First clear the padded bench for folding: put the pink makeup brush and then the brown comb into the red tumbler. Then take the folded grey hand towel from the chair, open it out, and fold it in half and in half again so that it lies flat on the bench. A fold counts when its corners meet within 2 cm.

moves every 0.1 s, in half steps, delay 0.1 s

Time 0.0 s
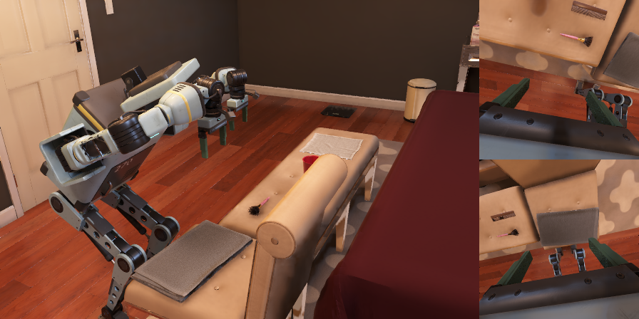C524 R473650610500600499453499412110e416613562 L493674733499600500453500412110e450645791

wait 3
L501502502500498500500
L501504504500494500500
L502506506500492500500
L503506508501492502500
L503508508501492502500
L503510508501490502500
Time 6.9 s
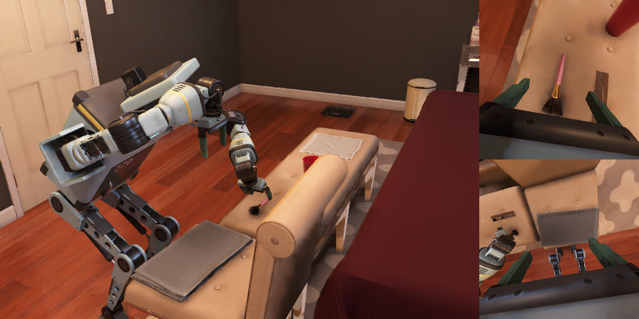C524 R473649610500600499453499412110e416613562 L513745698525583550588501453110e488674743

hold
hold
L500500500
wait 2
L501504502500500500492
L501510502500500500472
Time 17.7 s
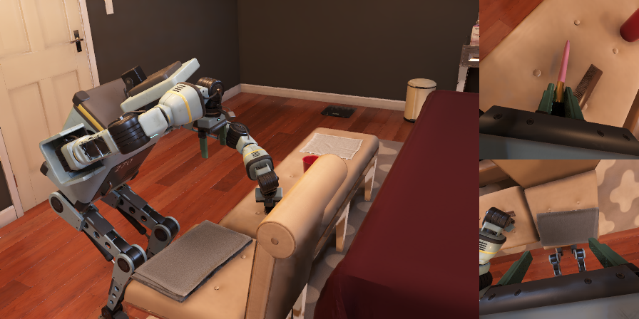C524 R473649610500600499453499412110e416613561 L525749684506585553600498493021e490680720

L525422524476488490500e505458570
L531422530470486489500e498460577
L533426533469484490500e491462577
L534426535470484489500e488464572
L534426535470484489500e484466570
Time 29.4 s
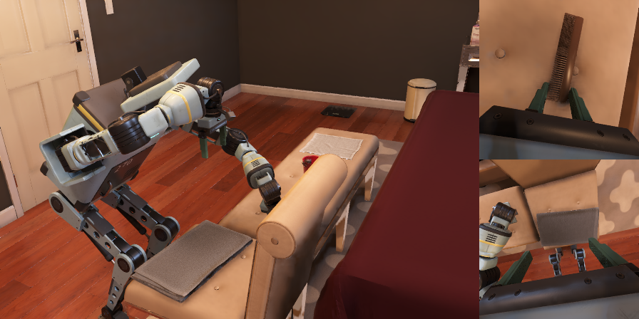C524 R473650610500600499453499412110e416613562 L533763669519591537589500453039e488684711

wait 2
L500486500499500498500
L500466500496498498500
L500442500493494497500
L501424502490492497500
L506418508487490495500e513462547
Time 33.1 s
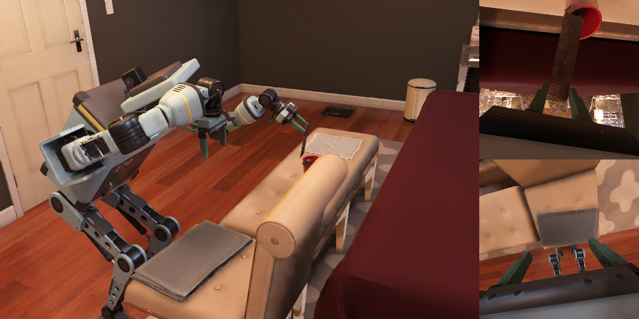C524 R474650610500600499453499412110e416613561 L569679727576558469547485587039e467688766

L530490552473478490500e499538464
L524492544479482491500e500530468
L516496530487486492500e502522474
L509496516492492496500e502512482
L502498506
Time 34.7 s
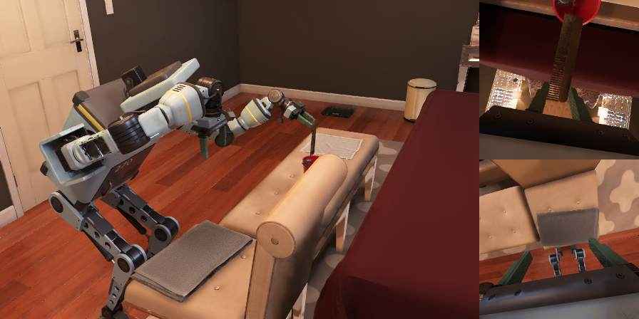C524 R473650610500600499453499412110e416613561 L579678736571547448559500580039e473691755

L507536495501524502500
L506564498500512500500
L505586497
L503590500
L500592500
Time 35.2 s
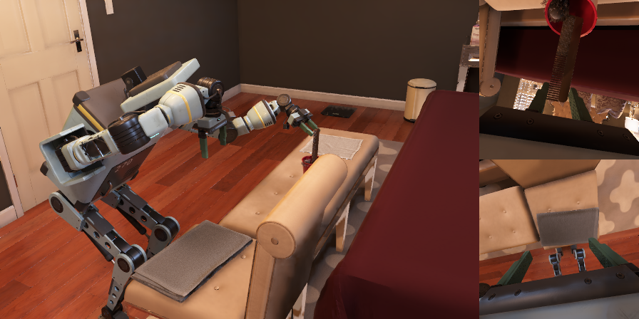C524 R474650610500600499453499412110e416613561 L580691735559548435574500567039e477688753

L501590502
L502576499
L500556500
L500546500
L500542500
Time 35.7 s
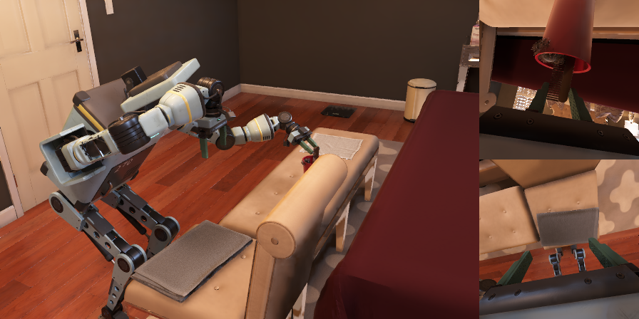C524 R474650610500600499453499412110e416613561 L580712735559548435574500567039e474694751

L500532500
L500520500500500500513
L500508500
hold
hold
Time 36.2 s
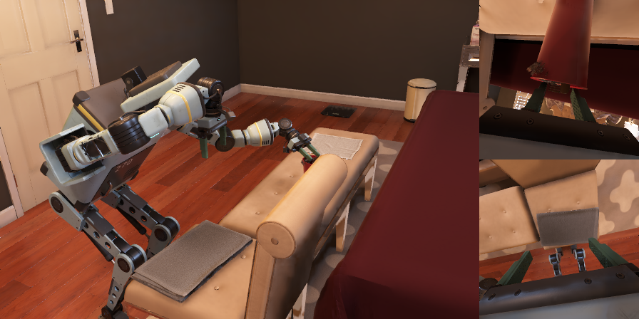C524 R473650610500600499453499412110e416613561 L580719735559548435574500567047e474696749

hold
hold
hold
hold
hold
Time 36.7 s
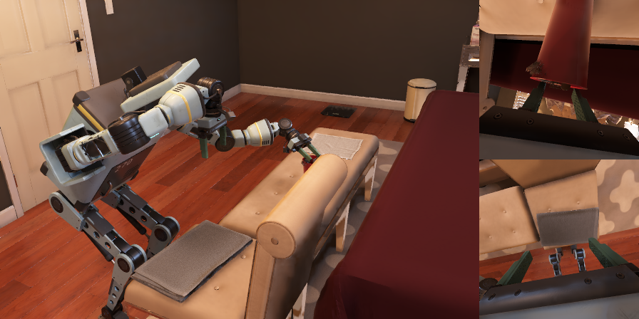C524 R473650610500600499453499412110e416613561 L580719735559548435574500567052e474696749

hold
hold
hold
hold
hold
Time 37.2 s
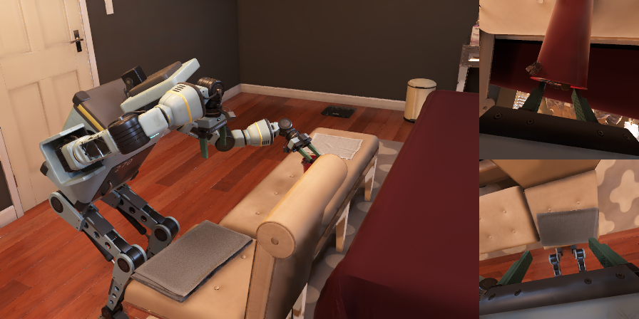C524 R473650610500600499453499412110e416613562 L580719735559548435574500567052e474696749

hold
hold
hold
hold
hold
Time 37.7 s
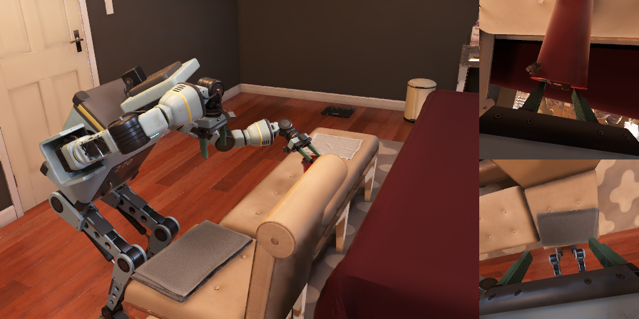C524 R473650610500600499453499412110e416613562 L580719735559548435574500567052e474695749

hold
R490512497500506500495 L495490506
R479528491500514503481 L486476515
R463550482501526504500 L475454527
R452568477499534506486 L465442534503502500500
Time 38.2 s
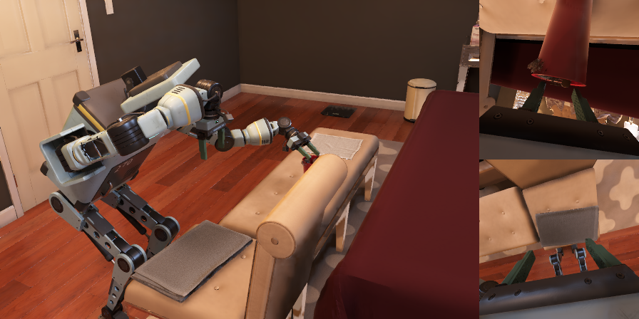C524 R471652609500600499449499414092e415614559 L579717736559548435574500567052e473696751

R445576475499538506500 L459442532503504500500
R444576476500538507486e470526455 L455452522503506500500
R444576476500538507500e467522457 L454466511508516501500
R444578476500540507485 L453478499517526503497
R445576475500538507500 L451488490521530502500
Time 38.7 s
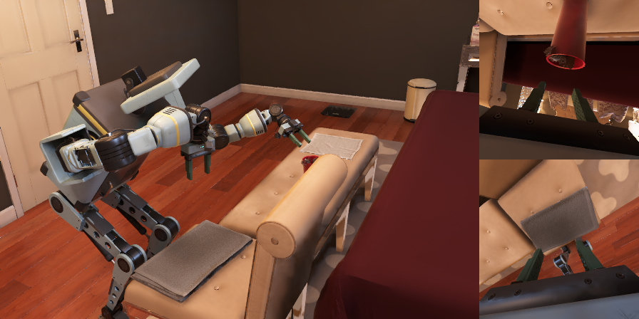C524 R458672603494600499423495436064e408621547 L568704743555551434578498563052e466696759

R445576475499538506485 L450494484522530504500
R444576476499540506500 L447494484522530504500
R445576475499538506493 L447494484520530503497
R445576475499538506500e459528466 L447498481520532503500
R444576476500538503500 L447500481520532503500
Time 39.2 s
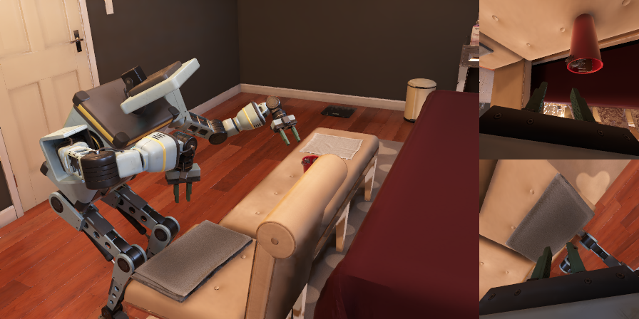C524 R443693596490599502406491468029e398631536 L555701739535565433592490538046e464693765

R443576474497538500500 L447502484521530502500
R443580474496540498500 L447508484522530504500
R444576473496540498500 L447510484522530504500e489486532
R443576474496538498500e451538476 L441514483520530503497e483482539
R444576476496538498500e451534479 L437522481520530503497e476476539
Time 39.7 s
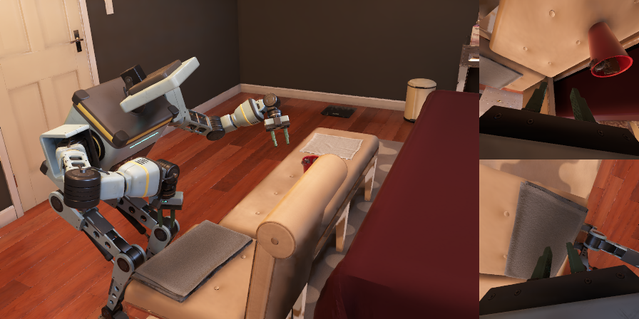C524 R428714589491600504400491504029e386641528 L540702735515579440599488508046e462689771

R445574475495538496500e448536483 L437524481521530502497e476476532
R443578474496540498500e444544483 L435536480522530504500e478482528
R447574476498538497500e444548486 L439538479522528504500e480478527
R458560483498528497500e443558492 L451532483517522503500e485482520
R469544488498520497500e437574498 L462524488513516501500
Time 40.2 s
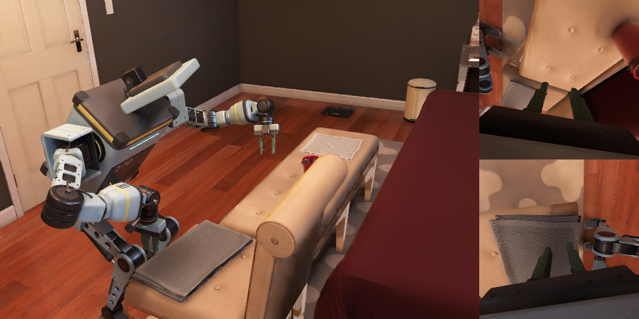C524 R413734582495600503408494539029e371652524 L523710730498589455597492479043e455684779

R475534488497518500500e432582504 L469522490511514502500
R475534486497518500500e429578511 L466522490511516502500
R478532486499516498500e439560514 L459528487514518502500
R479528491499512498500e450546513 L450536484517522503500
R487516495499508498500e468528510 L456532487516520501500
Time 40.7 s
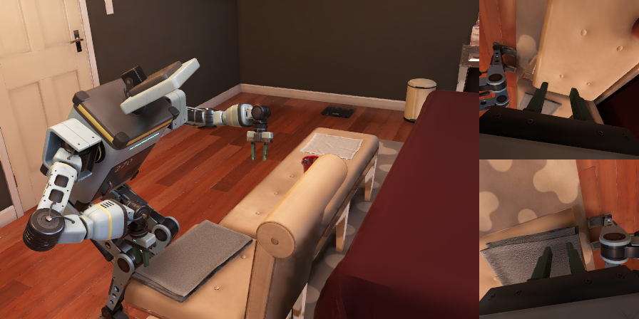C524 R406744579497600502416497555029e354671525 L513717726490594467593497463043e453683781

L470520492510514500500
R500500500500500500500 L485508496
L496504498501502502500
hold
hold
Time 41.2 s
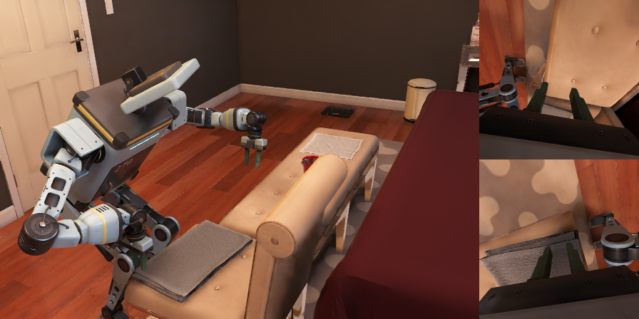C524 R404746578498600501418497558029e350674526 L506722724486596476588501453043e452683782

R499512496499500498500
R496528491
R495544489498500497500
R496550488
R498542494
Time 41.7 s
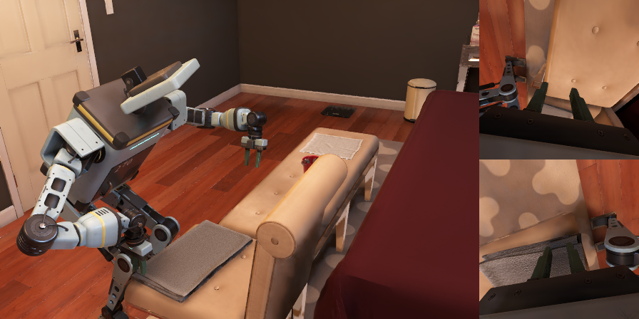C524 R403752576499600500418499558029e348676527 L506722724486596476588501453043e452683782

R499532498
R499518498
hold
R500500500
hold
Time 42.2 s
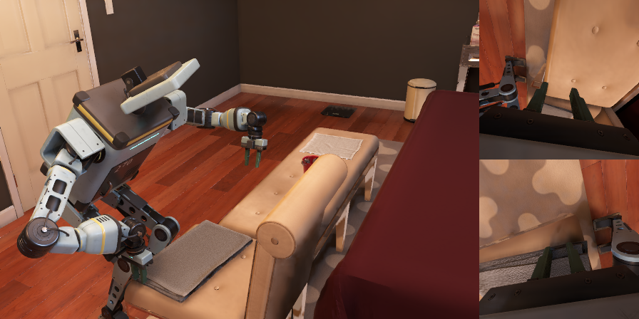C524 R403759576500600500418500557029e348678528 L506722724486596476588501453043e452683782

hold
R500504500
R500510500
R500512500
R500512500
R500500500
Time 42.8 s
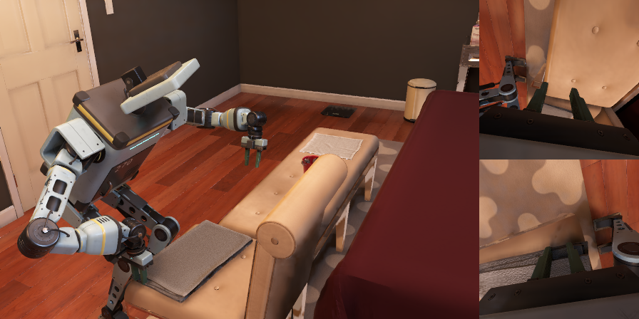C524 R403760576500600500418500558029e348679528 L506722724486596476588501453043e452683782

hold
hold
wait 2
R500502500
R500502500500500500490
R500502500499500498490
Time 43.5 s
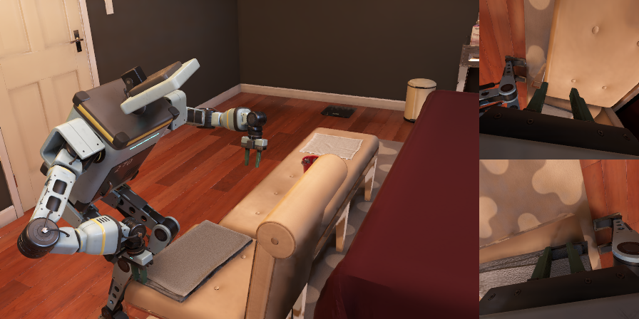C524 R403760576500600500418500557029e348679528 L506722724486596476588501453043e452683782

R500502500500500500490
R500502500500500500490
R500502500500500500493
R499504498500500500495
hold
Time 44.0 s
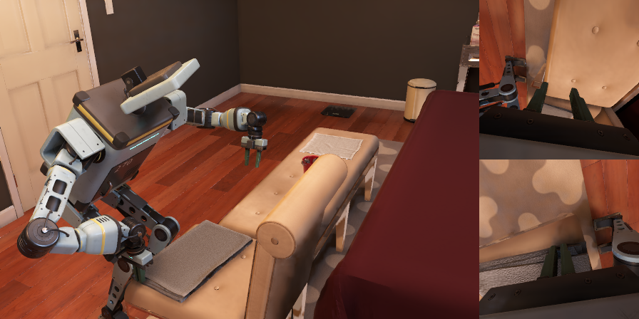C524 R403760576500600500418500557008e348679528 L506722724486596476588501453043e452683782

R499504498
hold
hold
R499504498498500501490
hold
hold
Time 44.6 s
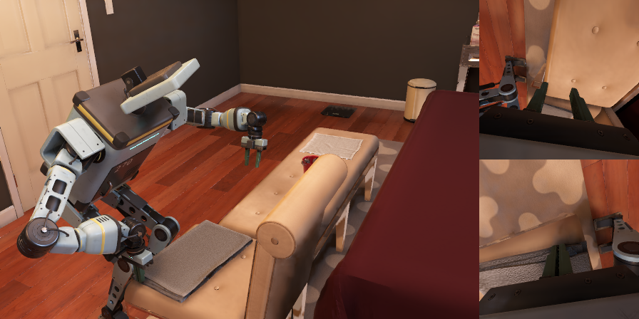C524 R403759576500600500418500558003e348679528 L506722724486596476588501453043e452683782

hold
R498496501501500502500
R501484504502500503500
R503466505503500505500
R507450507505498507500
R507442507506498508500
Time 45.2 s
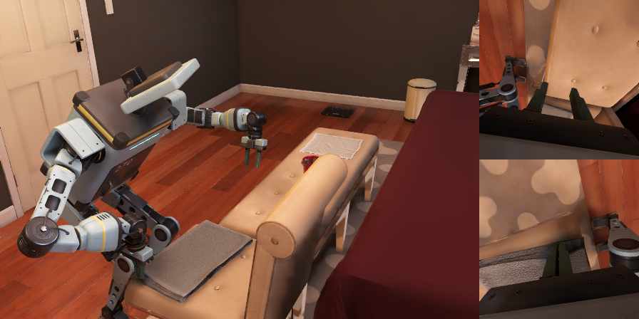C524 R404754576498600502418497557003e349678527 L506722724486596476588501453043e452683782

R506446508506500508500
R505460507503500505500
R504474502502500503500
R501488502
hold
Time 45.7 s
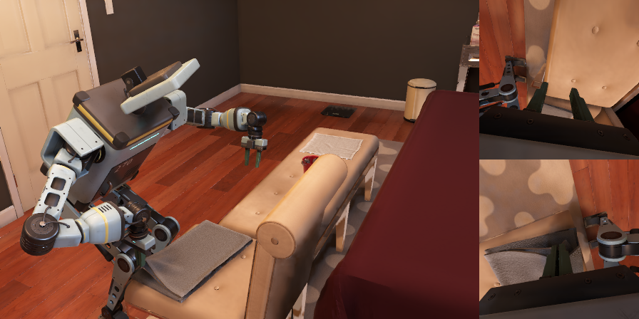C524 R405743578493600505418491557003e351674526 L506722724486596476588501453043e452683782

hold
R500500500
hold
R505494504502498499500
R515482511504494499500e518494497
R532464524509490499500e533494499
R548446537512484496500e549496500
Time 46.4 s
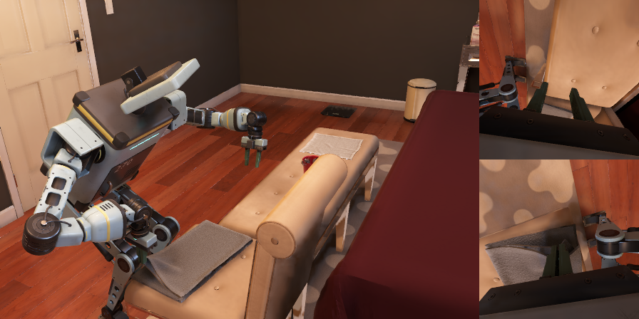C524 R407740580493599507417490554003e352674526 L506722724486596476588501453043e452683782

R561432548515480494500e559498500
R566426551518478495500e568494503
R564428553518478495500e572492508
R565430554518478495500e575492513
R566434559515478494500e585494520
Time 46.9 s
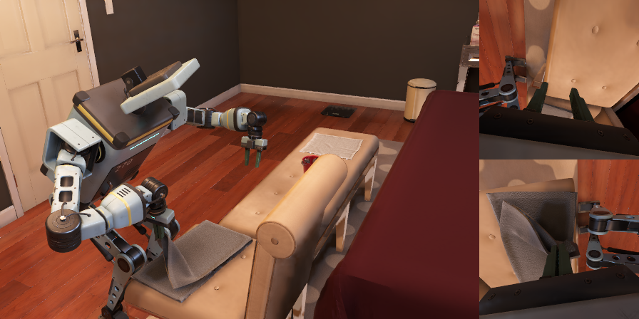C524 R424722593495598521407488536003e369672527 L506722724486596476588501453043e452683782

R567440563509482496500e597492530
R567444568504484499500
R567448570504486499500
R566456573504486499500
R566468576502486499500
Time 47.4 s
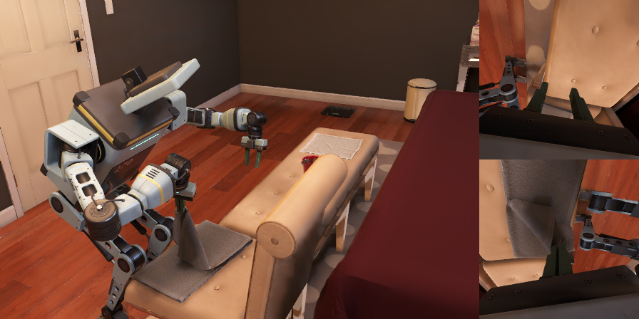C524 R442706610493596527403487520003e395670536 L506722724486596476588501453043e453683782

R565482579498488501500
R563498583495494503500
R563512585492498503500e580488588
R560524588491500504500e571490594
R557534587e557500592
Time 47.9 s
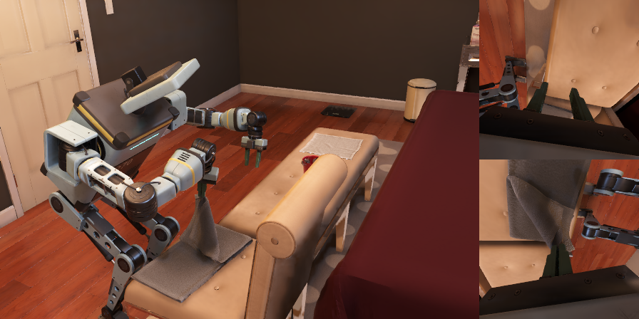C524 R459705632488597523402485513003e419667556 L506722724486596476588501453043e452683782

R553544585500504497500e541514582
R550550582508508494500e527522569
R548558581513512491500e516536560
R545564581516514488500e506544554
R541568579516516488500
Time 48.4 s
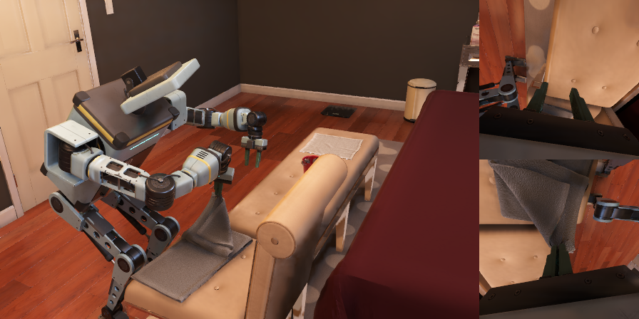C524 R473718655492596527403487519003e430671578 L506722724486596476588501453043e452683782

R540568574517516486500
R538570568518514485500
R534570559522514482500
R530566550522516479500
R528566544522518479500e475550513
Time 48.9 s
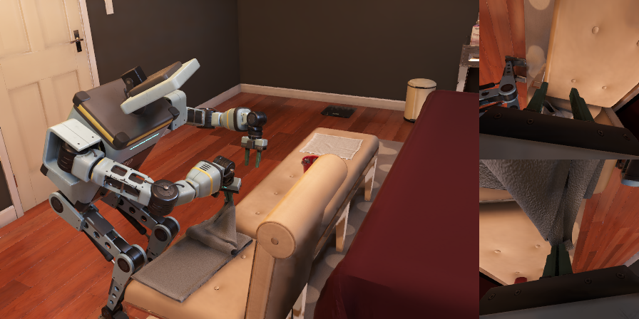C524 R483735673508590543405495530003e428684591 L506722724486596476588501453043e452683782

R526568540524516478500e472550515
R525568539524516478500e468554518
R523564535522516479500
R519556531519514482500
R515540521512510486500
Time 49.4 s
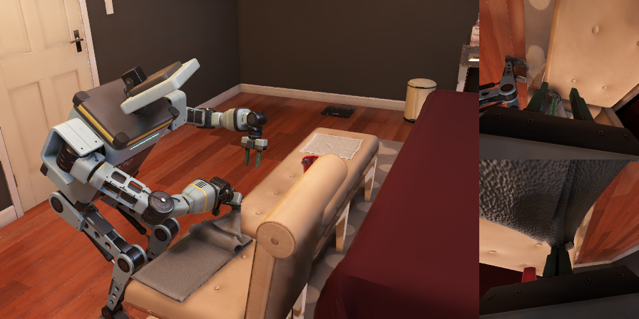C524 R489752684531576557410505543003e421697597 L506722724486596476588501453043e452683782

R508524511507506493537
hold
hold
hold
hold
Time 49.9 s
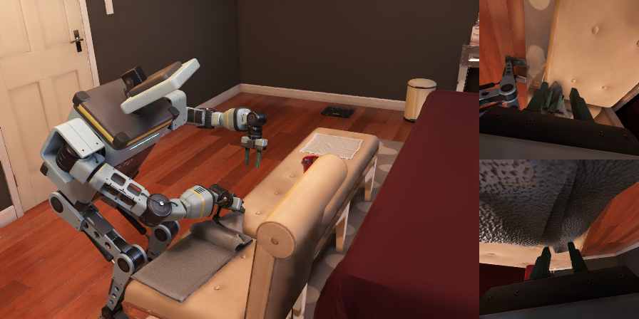C524 R491757687536572559412507546034e418702600 L506722724486596476588501453043e452683782

R500500500
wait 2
R499488498
R498474497e497502490
R498456494e491508487
R493442490e484516487
